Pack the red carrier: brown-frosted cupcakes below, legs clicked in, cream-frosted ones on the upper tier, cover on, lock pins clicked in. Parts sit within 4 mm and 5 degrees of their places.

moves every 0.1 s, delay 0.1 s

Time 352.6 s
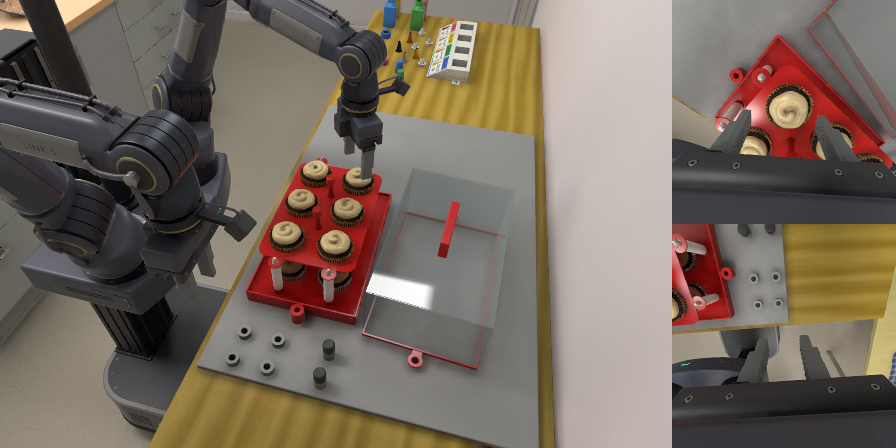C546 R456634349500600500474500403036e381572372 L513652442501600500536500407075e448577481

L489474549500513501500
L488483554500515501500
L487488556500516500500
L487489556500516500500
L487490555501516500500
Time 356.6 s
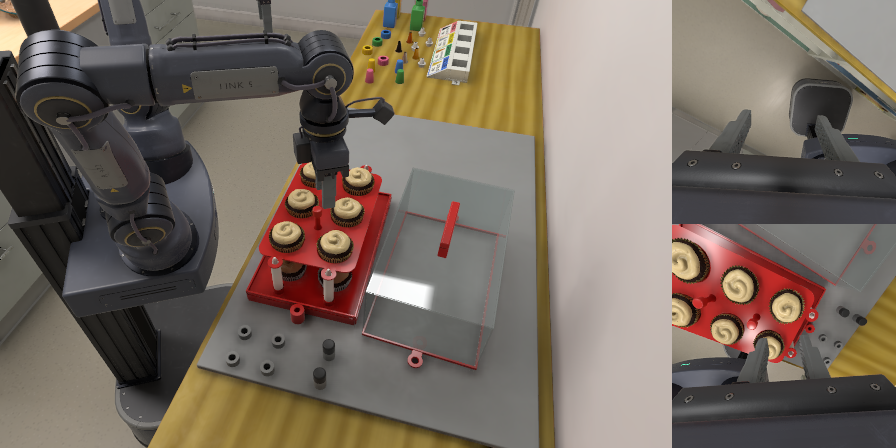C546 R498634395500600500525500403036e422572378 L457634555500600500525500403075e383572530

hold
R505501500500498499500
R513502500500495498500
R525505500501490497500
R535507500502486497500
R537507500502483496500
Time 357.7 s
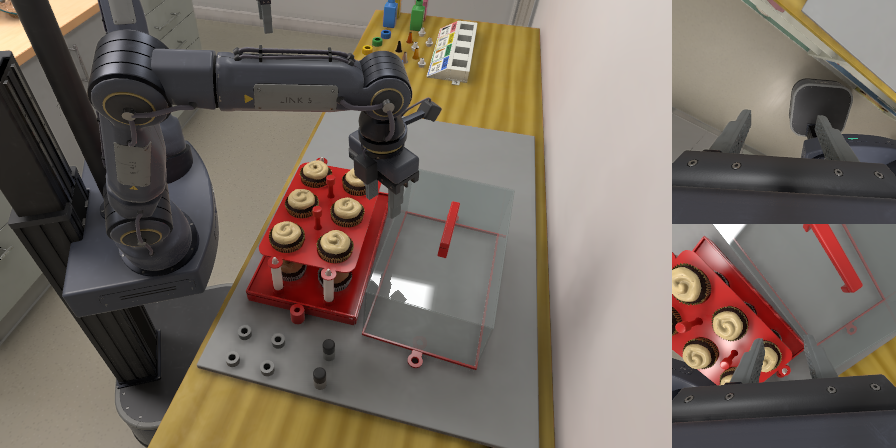C546 R524640396508599508564501423046e440575384 L457634555500600500525500403075e382572530

R530506502504481496500
R530506501504482496500
R530506501504482497500
R530505501504482497500
R531506501504483497500
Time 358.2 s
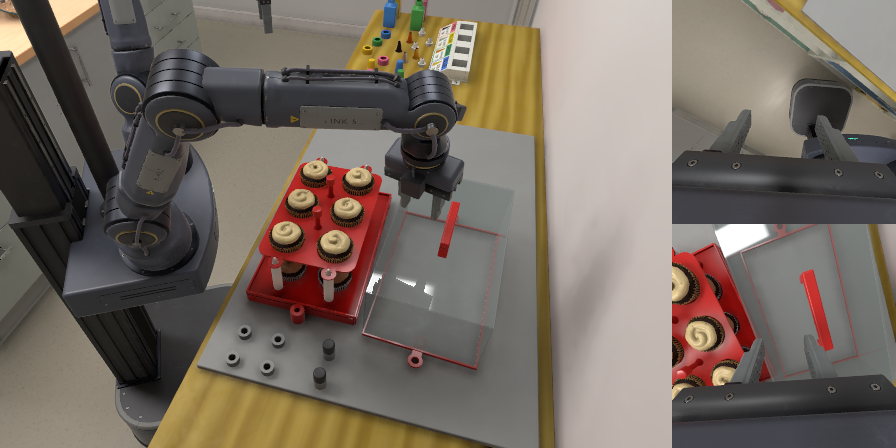C546 R540643397510598518586501449046e454581385 L457634555500600500525500403075e382572530

R530506501504486498500
R523504501502490498500
R515502501501494499500
R506500500501497499500
R501500500
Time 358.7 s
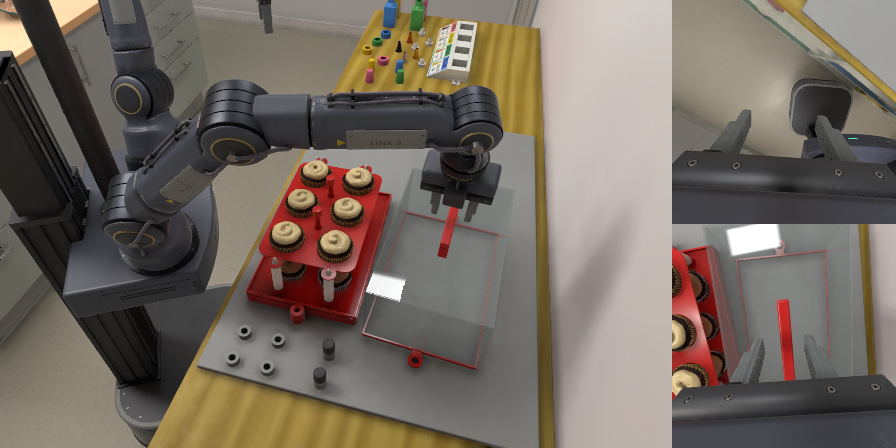C546 R552645397508597524594500466046e469592386 L457634555500600500525500403075e382572530

hold
hold
R499504501
R499510501
R499516500
R499518500
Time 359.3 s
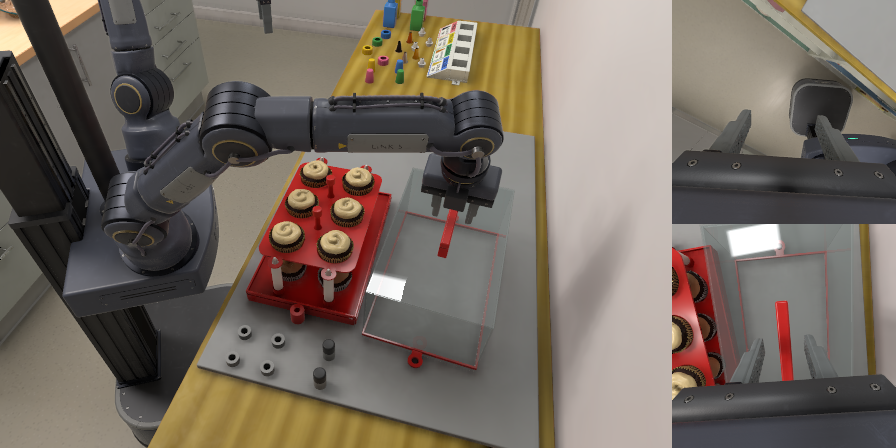C546 R553648397508597525594500467046e469592385 L457634555500600500525500403075e382572530

R499516500
R499510500
R499504500
hold
hold
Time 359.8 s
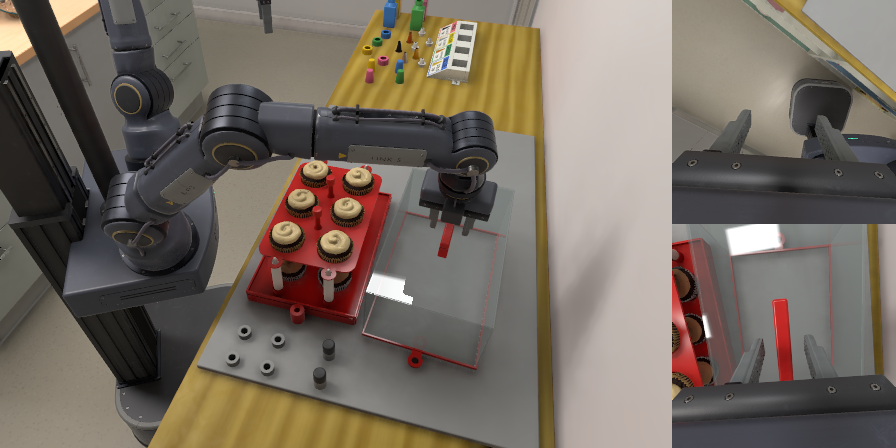C546 R553655397508597525594500467046e469593385 L457634555500600500525500403075e382572530

R499499500500501500460
R499499500500501500460
R499499500500500500460
hold
R499499500500500500470
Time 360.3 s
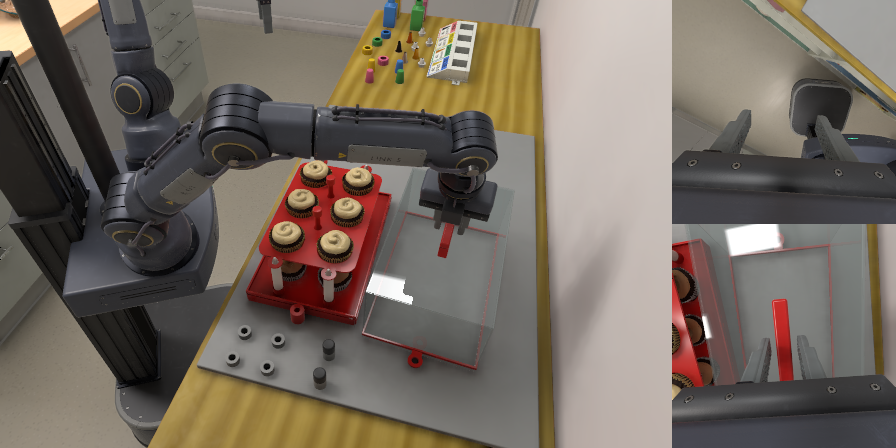C546 R553655398509597525594500467023e469593385 L457634555500600500525500403075e382572530

hold
R499498500
R499492500
R498483500
R497468500
R496453501
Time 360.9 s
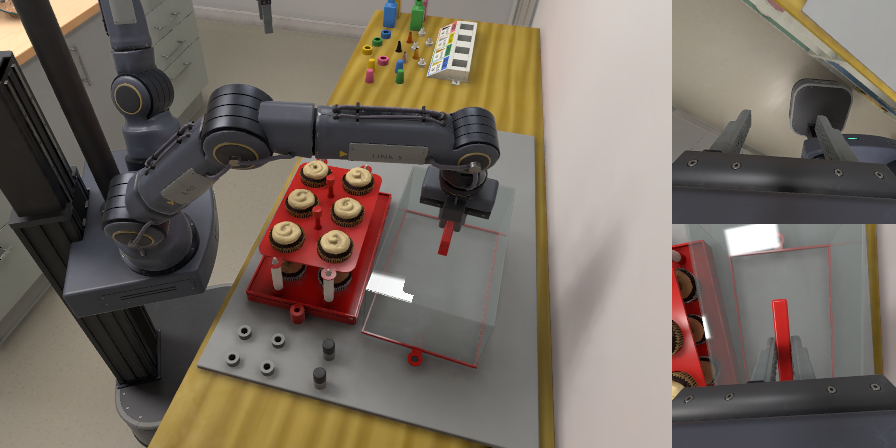C546 R553652397508597525594501467016e469593385 L457634555500600500525500403075e382572530

R493445503500499499500
R489445505
R483446507500499499500
R476448510
R467456514500498500500
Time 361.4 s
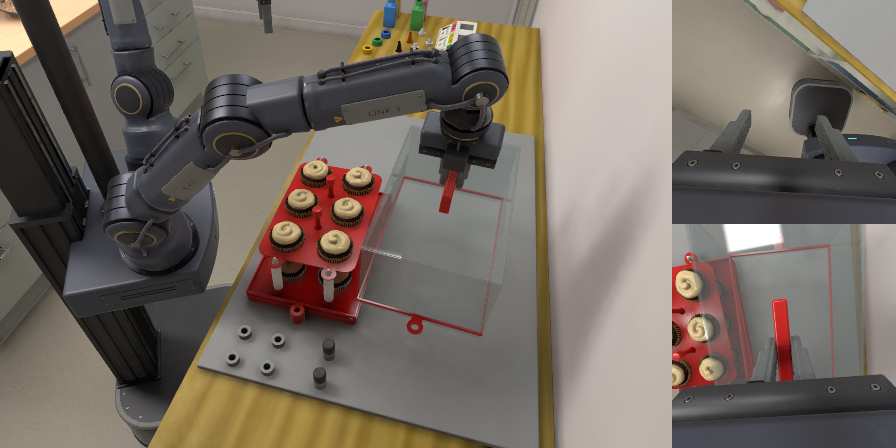C546 R549626399508597524595500468016e468590388 L457634555500600500525500403075e382572530

R459464517
R453475520501498500500
R449484521501498499500
R446493522500497500500
R446499522
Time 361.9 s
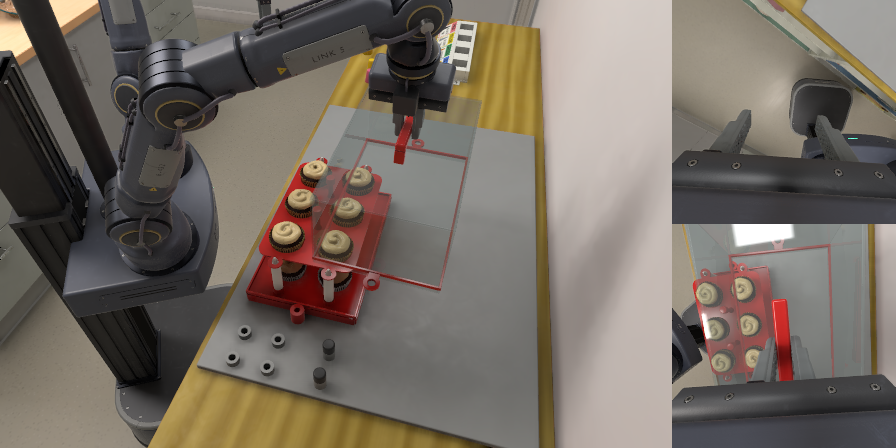C546 R528610408508597525595500470016e449578387 L457634555500600500525500403075e382572530

R447505521500498501500
R449509521501498500500
R457515517500498500500
R468519512
R482518507500499501500
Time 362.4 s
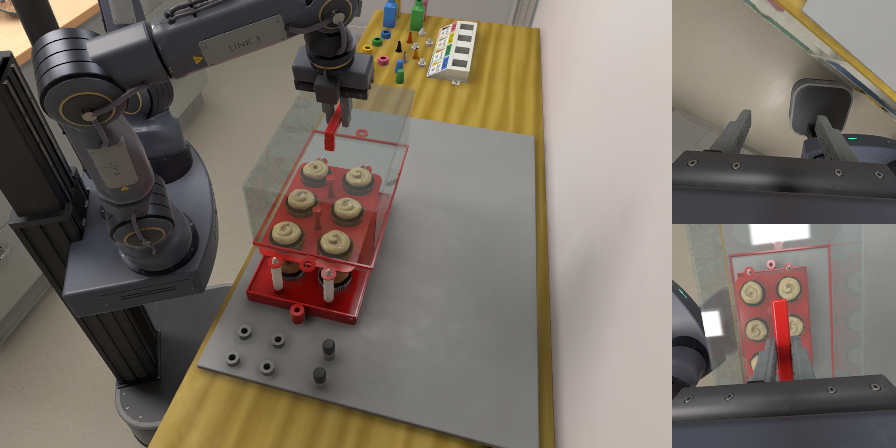C546 R502615419508597525596499473016e424572379 L457634555500600500525500403075e383572530

R492513502
R497506500
hold
hold
hold
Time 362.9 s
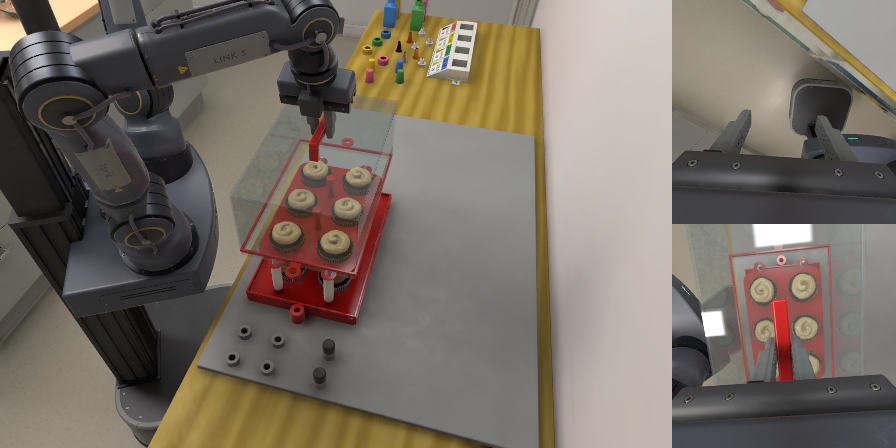C546 R497621421507597525597500474016e421572378 L457634555500600500525500403075e383572530

hold
R500502499
R500506498
R500510498
R499511499501500500500
R499511500
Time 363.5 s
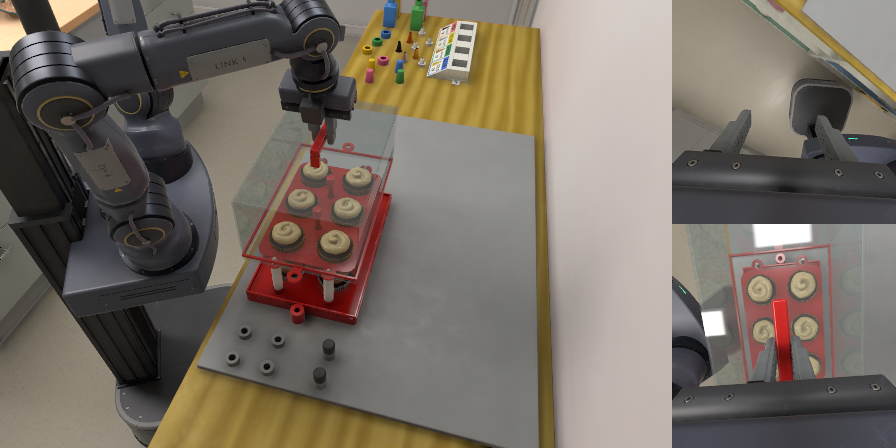C546 R497625421507597525597500474016e420572378 L457634555500600500525500403075e383572530

R498510499
R498507499
R499504499
hold
hold
